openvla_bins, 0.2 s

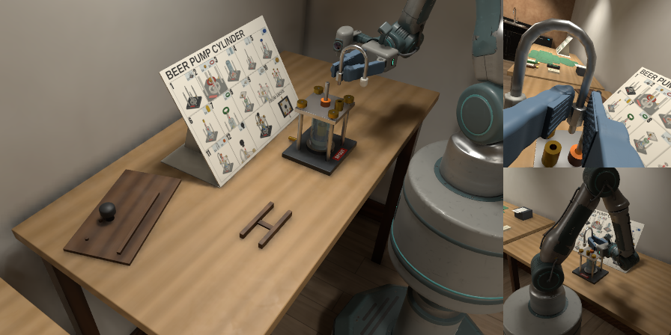R 202 -227 1022, -78 43 -46, -63 -49 60, 16. Base. Camera 695, 0 -78 -62

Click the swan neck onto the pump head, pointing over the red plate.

130 142 128 121 124 131 22 128 128 128
